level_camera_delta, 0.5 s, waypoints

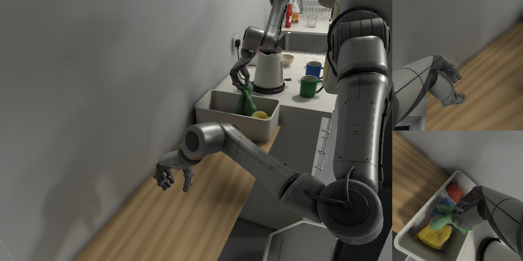R 186 598 1278, 33 93 -14, -86 36 36, 1, tips 18 44 133, 24 62 135, 7 62 135, -11 57 132. L -93 615 671, 0 100 0, 86 0 -50, 40, tips 14 -23 134, 25 -78 136, 7 -79 135, -11 -79 131. Camera 818, -3 54 84, 100 6 0

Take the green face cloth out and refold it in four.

R547502468493500482499t501515494i499490496m500496498r500501500 L500500500500500500501t500500500i500500500m500500500
